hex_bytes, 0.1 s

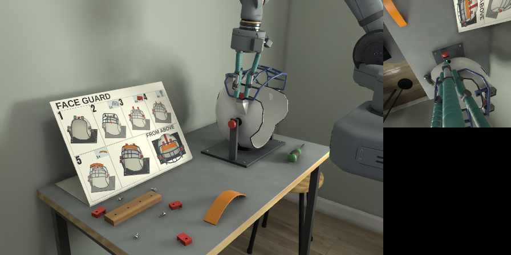R 159 219 1032, -8 99 7, -97 -10 23, 24. Camera 472, 0 31 95, 100 0 0

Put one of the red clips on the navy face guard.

8007FF81B800800800D8D
